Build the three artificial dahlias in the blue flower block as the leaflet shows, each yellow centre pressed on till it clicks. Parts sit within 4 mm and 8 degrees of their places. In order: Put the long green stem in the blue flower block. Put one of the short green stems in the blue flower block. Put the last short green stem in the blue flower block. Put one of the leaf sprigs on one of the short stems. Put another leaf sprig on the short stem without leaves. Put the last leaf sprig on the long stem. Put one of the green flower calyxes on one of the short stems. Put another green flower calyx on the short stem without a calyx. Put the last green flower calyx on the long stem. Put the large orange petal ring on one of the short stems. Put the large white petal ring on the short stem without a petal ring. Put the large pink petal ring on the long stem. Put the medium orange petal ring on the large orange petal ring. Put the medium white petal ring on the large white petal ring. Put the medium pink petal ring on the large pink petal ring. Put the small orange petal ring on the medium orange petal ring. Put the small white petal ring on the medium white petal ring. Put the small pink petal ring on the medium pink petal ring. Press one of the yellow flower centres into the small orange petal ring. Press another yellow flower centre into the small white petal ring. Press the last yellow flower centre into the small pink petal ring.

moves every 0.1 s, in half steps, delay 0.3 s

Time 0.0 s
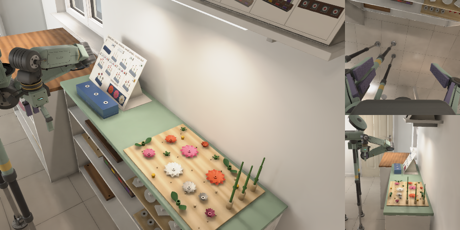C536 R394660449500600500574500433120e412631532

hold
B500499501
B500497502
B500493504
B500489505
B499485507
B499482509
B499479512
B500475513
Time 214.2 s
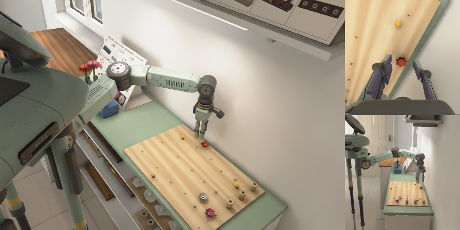C536 R552699490506600505545493589050e461641502

hold
hold
R500500500
R500502500
R500508500
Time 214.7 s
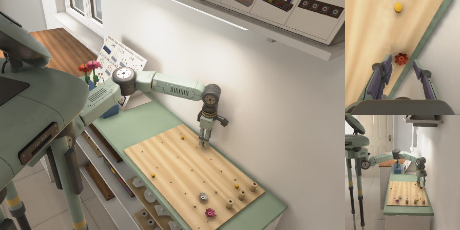C536 R555704489506600505544492590050e462643502

R500516500
R500522500
R500520500498502499500
R499514502
R500508503500500500500
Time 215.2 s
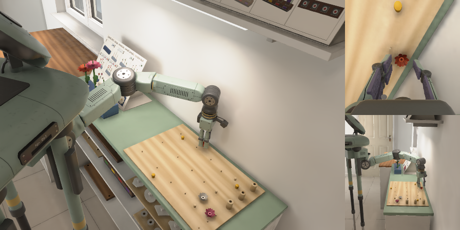C536 R555707489506600505544492589050e462644502

hold
hold
hold
R498500499500500500484
hold
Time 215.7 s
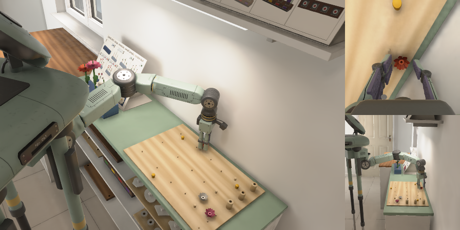C536 R555709489506600505544493589050e462645503

hold
hold
hold
hold
R500500500500500500497
hold
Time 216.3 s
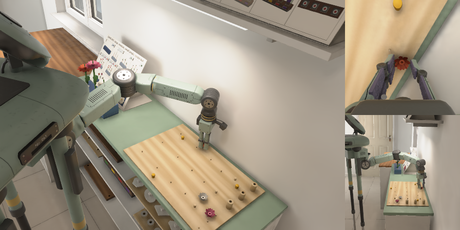C536 R555709489506600505544493589037e462645503

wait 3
R500480500
R497458503
R481440513500502500500
R457432526500506500500
R434438541500512500500
R419450549500518500500
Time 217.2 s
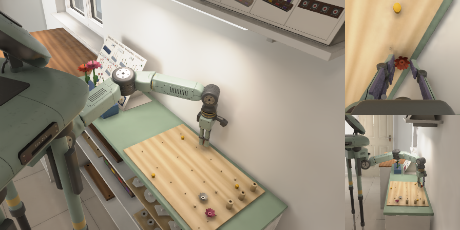C536 R553701490507600505545493589037e460642503

R409458557499520502500
R409462557499518502500
R411462555499518502500
R409462557499518502500
R408462558499518502500
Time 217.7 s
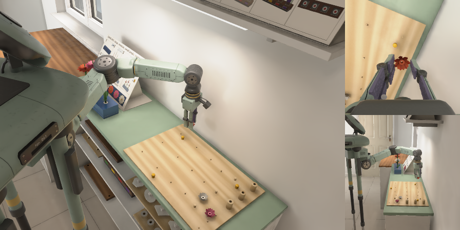C536 R534688502508600504556492582037e443635511

R409462557502518501500
R408462558502518501500
R409464557499518502500
R407464560499518502500
R410464559499518502500
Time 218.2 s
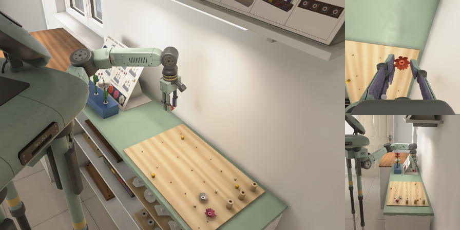C536 R510678517509600503569492572037e418632516

R411466558499518502500
R408466558500518503500
R408466558502516501500
R410466559500516500500
R411466558499518502500
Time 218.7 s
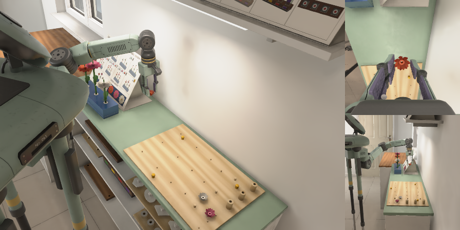C536 R483667534509600501581492558037e393632515

R411464558500518503500
R412464556502518501500
R410464559502518501500
R412464559499516502500e476482482
R412464559499516502500e481466476
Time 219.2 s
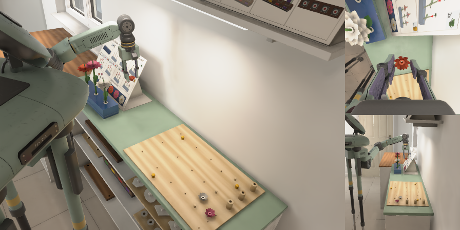C536 R458657550509600500590492543037e380633511

R411464558502518501500
R412466559503518500500
R410470562502518501500
R407476562502518501500e508484497
R405488558502520501500e508480494
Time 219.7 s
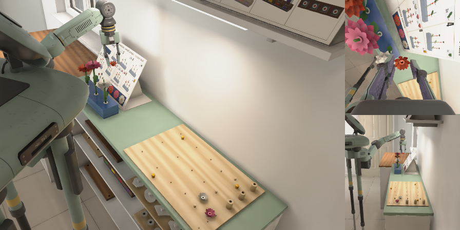C536 R434648565509600498596492528037e375628507

R406502554502520501500e508486497
R403522551502520501500
R408542545502518501500
R423560534502512501500
R446564523
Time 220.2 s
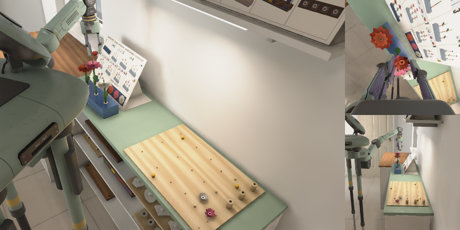C536 R409646580509600496599492510037e377626506

R471552512
R489536507
R499518502
R500506500502500501500
hold
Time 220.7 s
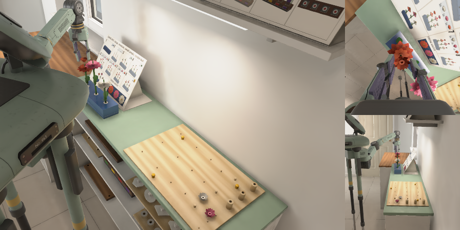C536 R396660586508600496600492505037e371633507

hold
hold
R503504500
R503508500
R500510500
R499510502
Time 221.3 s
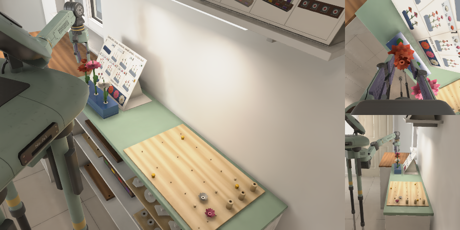C536 R396660586508600497600493505037e370633507

R500510500
R500508500
R500508500
R500508500
R500510500
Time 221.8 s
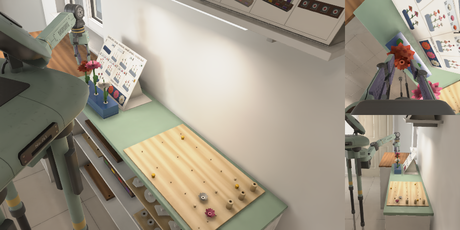C536 R396663586508600497600493505037e368635506

R500510500
R500510500
R500508500
hold
R500500500
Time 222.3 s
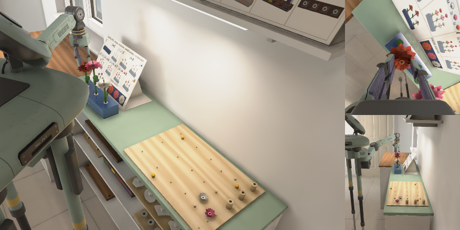C536 R396665586508600497600493505037e368636506

hold
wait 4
R500500500500500500513
hold
hold
hold
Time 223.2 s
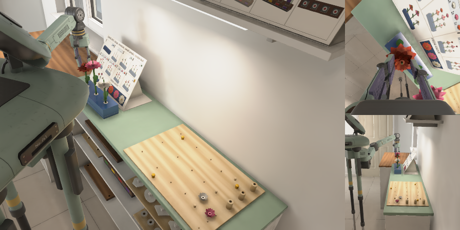C536 R396666586508600497600493505039e367636506

hold
hold
hold
hold
R501482498
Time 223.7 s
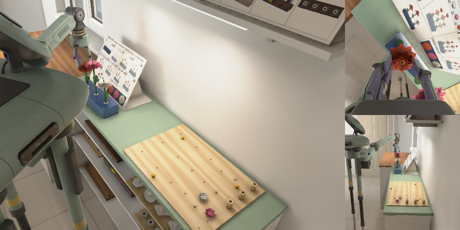C536 R396666586508600497600493505050e367636506

R504462495
R516436485
R530424471
R546428450499498502500
R554446433499496502500
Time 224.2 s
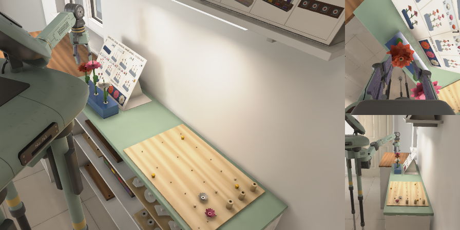C536 R397661585508600497600492505050e369634506

R561464420
R561482413500498500500
R563494414500498500500
R564504416500496500500
R567512415
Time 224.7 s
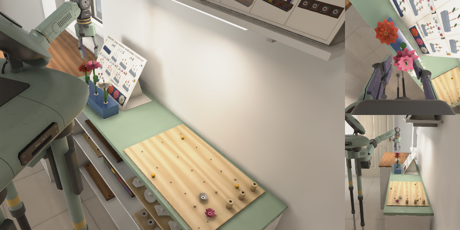C536 R412645566506600498600494507050e365625500

R569520417497498500500
R570526418497498500500e494494492
R572528419498498499500e500490494
R571526421498496499500
R571528421
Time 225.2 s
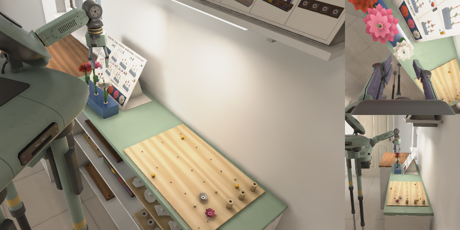C536 R430649544505600499599495509050e360624495

R569530422498498499500
R569530422497498500500e526502519
R573528421499498502500e535510530
R572528422500498500500e542508531
R573530421e548516539
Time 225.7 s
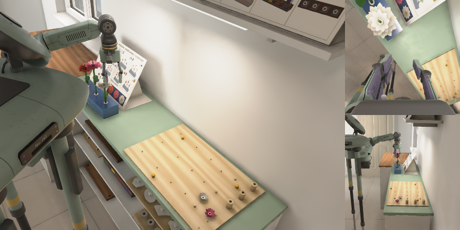C536 R449657522504600499599496512050e364622497

R572528419498496499500e558516539
R572528422e569522543
R572528422500498500500e575510535
R571528424500498500500e580508532
R572528419500496500500e589510529
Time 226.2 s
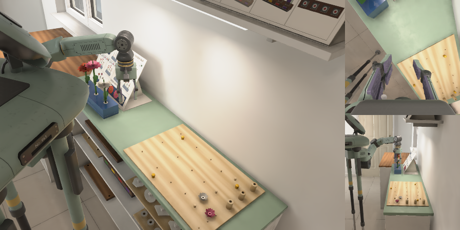C536 R468664501504600499599497515050e378625507

R569528422e594520528
R569530422500498500500e602518522
R569528425499498502500e602508511
R571528424e608518506
R572528422498498499500e609518499
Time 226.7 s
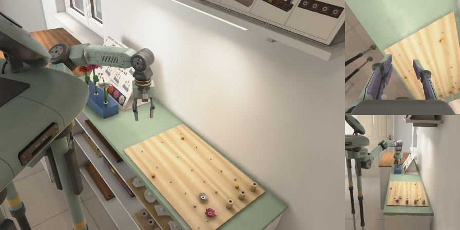C536 R485671482503600500599497517050e398627513

R572530422498496499500
R572530422e606510480
R571530421500498500500e612526477
R569530422500496500500e604522468
R571528424
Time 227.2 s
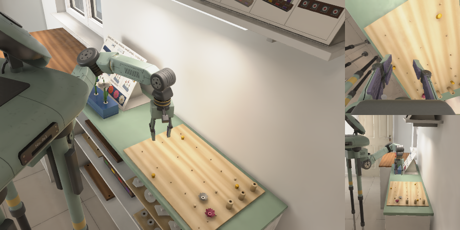C536 R506680459501600499598499520050e433630512

R572528422
R571528424500498497500
R571530424500496500500
R571530424
R571534424498498499500
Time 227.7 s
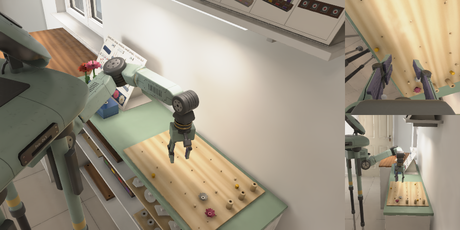C536 R525688438500600500598500522050e460634500

R567536428500498497500
R558542439
R546546452
R526540475
R511526493498500499500
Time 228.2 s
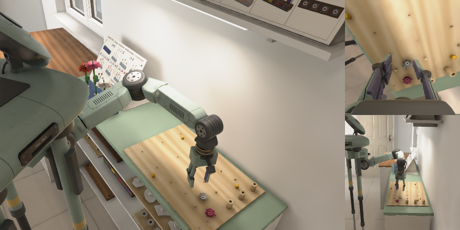C536 R542696420500600500597500524050e476637485

R503514500
hold
hold
hold
hold
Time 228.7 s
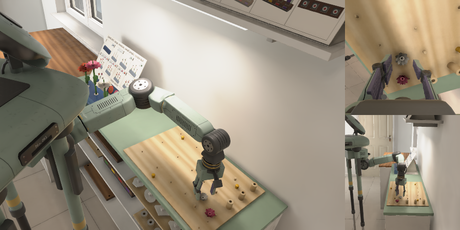C536 R546704415500600500597500524050e483642479

R500508503
R500518503
R500522503
R500520500
R500514500
R500508500
hold
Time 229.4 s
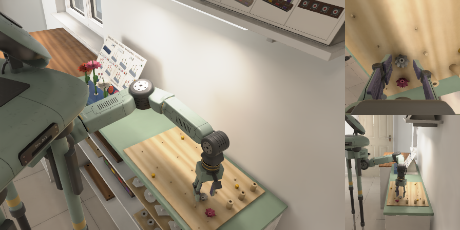C536 R546707415500600500597500524050e483644480

hold
R500500500502500501484
hold
hold
hold
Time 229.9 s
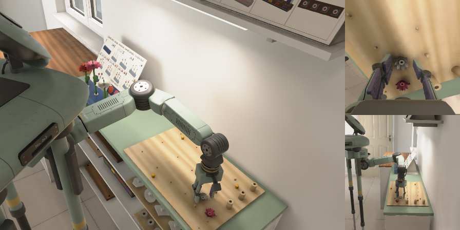C536 R546709415500600500597500524049e483644480

hold
hold
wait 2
R500482500
R497460503
R484442518
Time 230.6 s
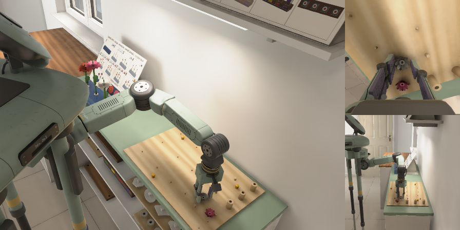C536 R546709415500600500597500524037e483644479

R469438536500500500500
R451444558500502500500
R436458572499504502500
R432468579499504502500
R430470582500504503500
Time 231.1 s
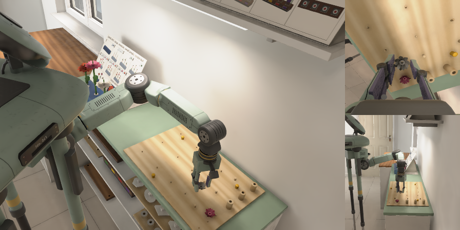C536 R542696420501600500597499524037e479639483

R428472581
R427474582502504501500
R427474582502504501500
R428474581500504503500
R427474582
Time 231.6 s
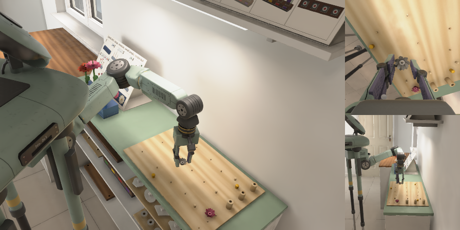C536 R521687444501600500598499520037e453633504

R428476581500504503500
R427474582
R427474582502504501500
R428474584502504501500
R428474584
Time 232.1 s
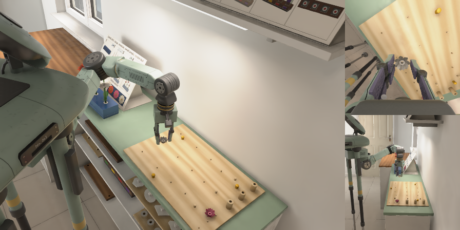C536 R504680463501600500599499517037e433633513

R427474582499504502500e400504503
R427472582e397490491
R430472582502504501500e407492486
R430474582502504501500e407482476
R430474582500504503500e416486475
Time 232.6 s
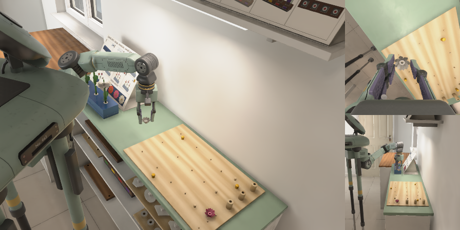C536 R482672488501600500599499514037e400635517

R428472584e423484470
R430474582502504501500e428484467
R430474582e437496472
R430474582500504500500e445492472
R428474584500504500500e449484467
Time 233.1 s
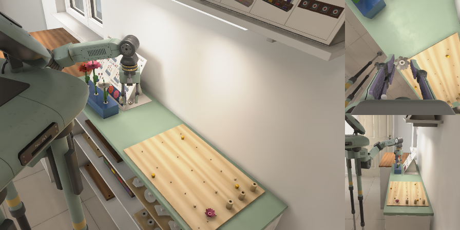C536 R463665510500600500599500510037e377632510

R431474580502504501500e461492475
R431474580e472498481
R428478584502504501500e472482474
R427482582e477482475
R437496570502502501500e484500489
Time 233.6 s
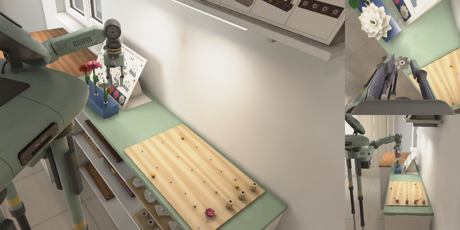C536 R444658531501600500600499507037e365631503

R451514558
R473524535
R491524511
R500516500
hold
